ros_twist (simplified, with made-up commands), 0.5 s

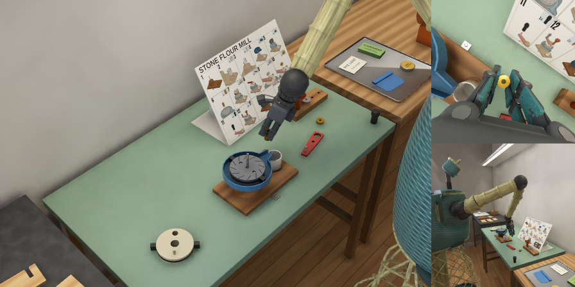R 648 -202 100, 32 3 -95, 6 -100 -1, 20. Base. Camera 116 1023 1299, 38 -62 -69, -87 -49 -3

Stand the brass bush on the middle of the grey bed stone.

twist: {linear: {x: -0.038, y: 0.180, z: 0.148}, angular: {x: -0.06, y: 0.00, z: 0.31}}
gripper: {position: 0.012}
cmd_vel: {linear: {x: 0.000, y: 0.000}, angular: {z: 0.000}}
